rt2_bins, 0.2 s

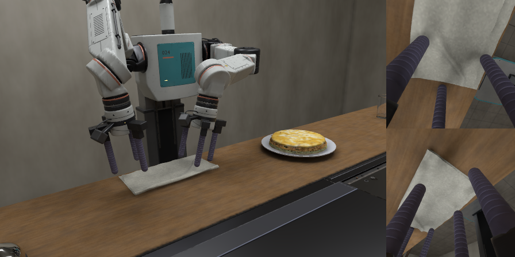R 668 -434 58, 0 11 -99, -11 -99 -11, 75. L 660 -235 21, 0 -27 -96, -85 -50 14, 88. Camera 1353 -635 360, -83 47 -29, 51 86 -5

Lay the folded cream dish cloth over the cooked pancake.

0 133 138 126 125 127 125 104 130 155 128 128 128 128 62
